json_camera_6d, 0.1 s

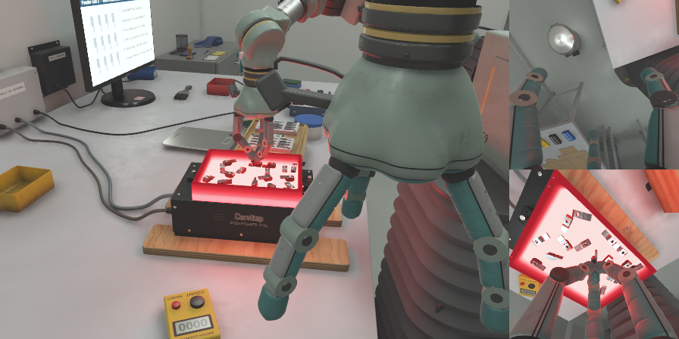R 3 -34 844, -3 89 45, 99 -2 10, 0, tips 0 -7 147, 7 5 148, -6 3 147. L 86 70 293, -2 89 45, 5 -45 89, 142, tips 0 82 147, 71 -41 147, -71 -41 147. Base. Camera 517, 2 -89 -45
{"right": {"position": [0.003, -0.034, 0.844], "rotation": [-0.101, -0.446, 0.889, 0.995, -0.023, 0.101], "gripper": 0.000, "thumb": [0.000, -0.007, 0.147], "index": [0.007, 0.005, 0.148], "middle": [-0.006, 0.003, 0.147]}, "left": {"position": [0.086, 0.070, 0.293], "rotation": [-0.998, -0.043, 0.035, 0.051, -0.446, 0.894], "gripper": 0.142, "thumb": [0.000, 0.082, 0.147], "index": [0.071, -0.041, 0.147], "middle": [-0.071, -0.041, 0.147]}, "base": [0.000, 0.000, 0.000]}

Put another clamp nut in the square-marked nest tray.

{"right": {"position": [0.003, -0.036, 0.844], "rotation": [-0.101, -0.446, 0.889, 0.995, -0.023, 0.101], "gripper": 0.000, "thumb": [0.000, 0.004, 0.141], "index": [-0.009, -0.005, 0.137], "middle": [0.008, -0.004, 0.138]}, "left": {"position": [0.086, 0.070, 0.293], "rotation": [-0.998, -0.043, 0.035, 0.051, -0.444, 0.894], "gripper": 0.142, "thumb": [0.000, 0.082, 0.147], "index": [0.071, -0.041, 0.147], "middle": [-0.071, -0.041, 0.147]}, "base": [0.000, 0.000, 0.000]}
